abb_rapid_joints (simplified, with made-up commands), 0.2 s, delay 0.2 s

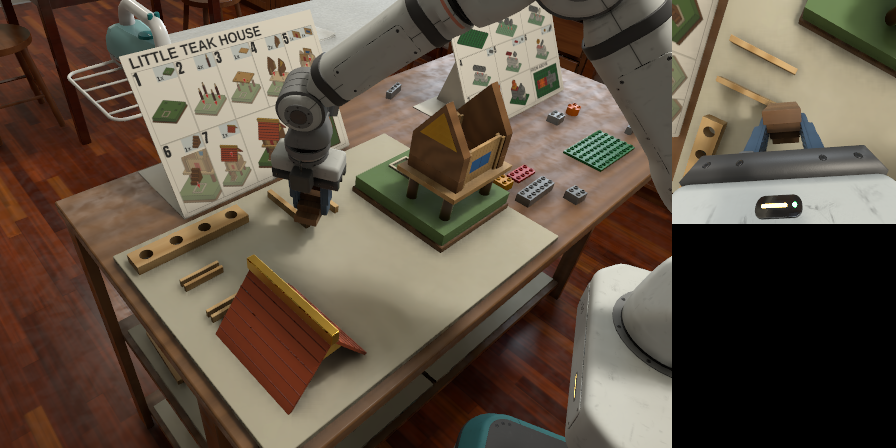R joints -2 38 95 -15 47 -84, 639 -24 82, 2 -19 -98, -99 -10 0, 40. Torso joints 464. Base. Camera 346 620 651, 27 -71 -66, -92 -40 5
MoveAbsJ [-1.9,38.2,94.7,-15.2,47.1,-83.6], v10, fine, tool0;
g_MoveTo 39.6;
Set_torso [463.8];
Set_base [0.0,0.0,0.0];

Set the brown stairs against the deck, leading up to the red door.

MoveAbsJ [1.8,38.1,94.0,-14.4,50.7,-69.8], v150, fine, tool0;
g_MoveTo 0.0;
